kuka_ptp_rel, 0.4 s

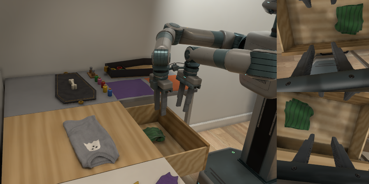R joints 100 9 -102 70 -73 86 56, 677 -7 842, -9 -1 -100, -5 100 0, 46. L joints 104 16 -102 105 -86 79 -88, 560 -4 844, 10 1 -99, 6 -100 0, 46. Torso joints 555. Base. Camera 1217 924 1423, -38 -83 -42, -92 39 6

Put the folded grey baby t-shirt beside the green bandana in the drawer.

R: PTP_REL {A1 -0.01, A2 -0.04, A3 0.02, A4 -0.07, A5 0.00, A6 0.03, A7 -0.03}
L: PTP_REL {A1 -0.08, A2 -0.20, A3 0.06, A4 -0.28, A5 0.09, A6 0.06, A7 -0.27}
